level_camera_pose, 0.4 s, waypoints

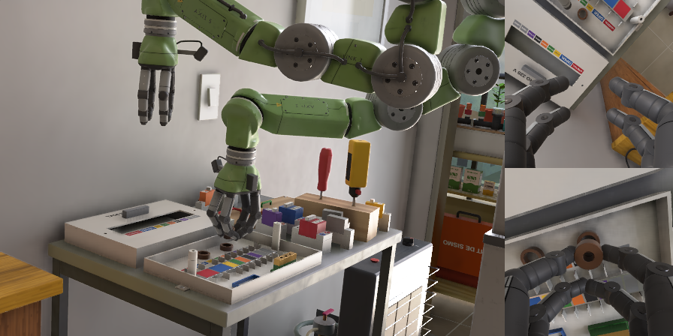R -6 424 1346, -2 100 3, 78 0 62, 18, tips 18 -17 146, 18 17 146, -18 2 140, -18 -7 143. L -168 185 1280, 0 100 0, 0 0 -100, 39, tips 18 27 146, 18 -28 147, -18 -28 147, -18 28 147. Base. Camera 1313, 2 21 98, 100 -8 0
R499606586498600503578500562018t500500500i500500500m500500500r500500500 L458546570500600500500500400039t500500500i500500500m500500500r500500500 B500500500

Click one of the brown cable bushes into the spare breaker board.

R498606587498600503578500562003t500527487i500465481m500481489r500525484 L457547570500600500500500400038t500499499i500500499m500500499r500500499
